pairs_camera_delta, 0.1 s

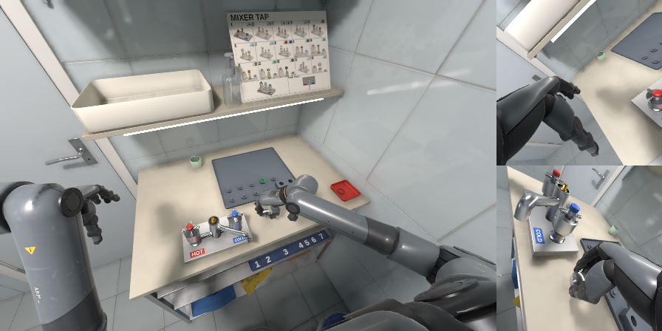R 73 193 719, -1 74 68, -89 -31 32, 27, tips 17 25 123, 25 66 124, 6 69 124, -14 42 57. L -368 131 461, 0 73 68, 26 65 -71, 96, tips 17 13 122, 29 -106 123, 6 -107 125, -18 -107 121. Base. Camera 681, 0 -73 -68

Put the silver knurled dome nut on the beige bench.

R: position x=+8 y=+11 z=+14 rotation rx=+0.2 ry=+1.7 rz=+1.1 grip=-15 thumb thumb_x=+2 thumb_y=+21 thumb_z=-6 index index_x=-1 index_y=-9 index_z=-2 middle middle_x=+0 middle_y=-11 middle_z=-4 ring ring_x=+0 ring_y=+0 ring_z=+0 | L: position x=+0 y=+0 z=+0 | base forward=+0 left=+0 turn_left=+0.0
